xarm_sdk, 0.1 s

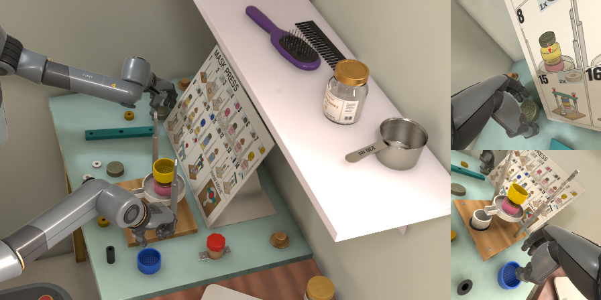R 408 -188 82, 0 1 -100, 90 43 0, 36, tips 17 20 123, 26 73 125, 6 73 124, -13 41 66. L 571 331 15, 0 0 -100, -76 -65 0, 58, tips 17 -9 124, 27 -84 125, 6 -83 125, -13 -40 66. Base. Camera 139 -1202 1350, 29 67 -68, 94 -32 8
right.set_servo_cartesian([407.6, -187.9, 81.7, -179.9, -0.4, 115.3])
right.set_gripper_position(323)
right.move_thumb(17.1, 20.1, 123.3)
right.move_index(25.9, 73.2, 124.9)
right.move_middle(5.6, 72.9, 124.2)
right.move_ring(-13.1, 40.6, 66.5)
left.set_servo_cartesian([570.9, 331.0, 15.1, 179.8, 0.0, -49.7])
left.set_gripper_position(516)
left.move_thumb(17.2, -8.6, 123.9)
left.move_index(26.9, -83.7, 124.9)
left.move_middle(5.6, -83.2, 124.8)
left.move_ring(-13.1, -40.4, 66.2)
base.move(0.0, 0.0, 0.0)

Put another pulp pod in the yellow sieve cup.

right.set_servo_cartesian([407.5, -187.9, 81.7, -179.9, -0.4, 115.3])
right.move_thumb(17.3, 20.5, 123.3)
right.move_index(26.4, 73.5, 124.9)
right.move_middle(5.6, 73.3, 124.1)
right.move_ring(-13.3, 40.5, 66.2)
left.set_servo_cartesian([570.8, 331.0, 11.0, 179.8, 0.0, -49.7])
left.set_gripper_position(509)
left.move_thumb(17.1, -10.7, 123.9)
left.move_index(27.1, -83.4, 124.9)
left.move_middle(5.6, -81.7, 124.8)
left.move_ring(-13.1, -39.9, 66.7)
